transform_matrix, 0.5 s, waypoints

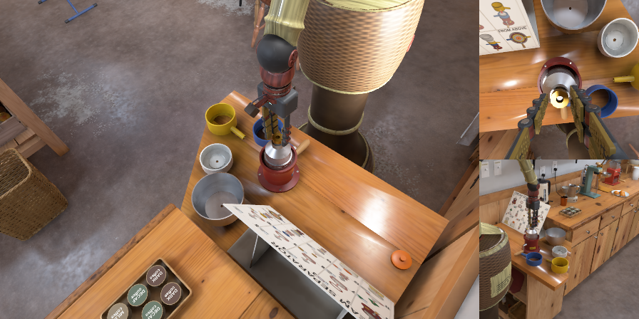R -29 -566 219, 0 0 -100, -95 32 0, 39. Base. Camera 209 -1047 921, -35 43 -83, 87 49 -11
matrix: -0.324 -0.946 0.002 -0.029 -0.946 0.324 -0.002 -0.566 0.001 -0.003 -1.000 0.219; gripper: 0.039
base: 0.000 0.000 0.000

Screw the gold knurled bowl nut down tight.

matrix: -0.325 -0.946 0.003 -0.029 -0.946 0.325 -0.002 -0.566 0.001 -0.003 -1.000 0.219; gripper: 0.000
